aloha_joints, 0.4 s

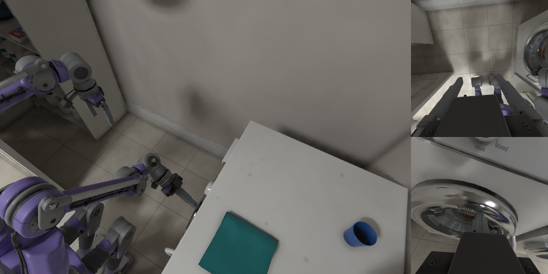R joints 2 11 128 -56 82 89, 369 -386 634, -4 -82 -57, -98 -8 18, 0. L joints -18 1 72 -4 77 18, 426 52 831, 0 0 -100, 0 -100 0, 80. Torso joints 27. Camera 123 -547 1527, 51 26 -82, 49 -87 3
[-0.310, 0.024, 1.253, -0.075, 1.340, 0.318, 1.00, 0.033, 0.198, 2.242, -0.972, 1.440, 1.556, 0.00, 0.027]

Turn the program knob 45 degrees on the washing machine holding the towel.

[-0.310, 0.025, 1.253, -0.075, 1.340, 0.319, 1.00, -0.074, 0.139, 2.132, -1.126, 1.559, 1.622, 0.67, 0.027]
